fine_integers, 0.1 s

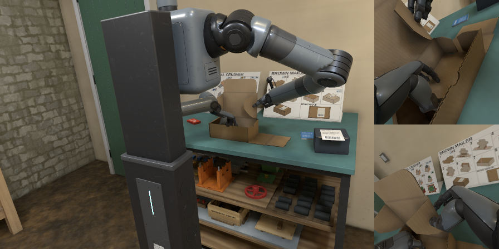R 566 -114 155, 2 86 -50, 100 -6 -6, 5, tips 16 29 123, 24 56 124, 6 45 63, -14 43 57. L 492 17 18, 0 0 -100, -84 54 0, 27, tips 15 -15 123, 26 -73 124, 6 -45 64, -13 -42 57. Base. Camera -665 -506 482, 79 53 -30, 53 -84 -10
56637,-11413,15459,-16506,-15040,-8871,484,1630,2905,12323,2434,5622,12369,560,4456,6336,-1359,4321,5657,49165,1655,1850,15095,-27521,31,2704,1530,-1544,12309,2595,-7341,12424,560,-4455,6365,-1348,-4203,5666,0,0,0

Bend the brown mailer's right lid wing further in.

56924,-12934,15361,-16498,-15028,-8853,2485,1681,1395,12321,2586,7590,12462,560,4456,6933,-1358,4211,6171,48923,1981,-156,15060,-27508,-163,1186,1730,-2543,12309,2596,-6947,12417,560,-4500,6353,-1330,-4161,5731,-2,-1,5
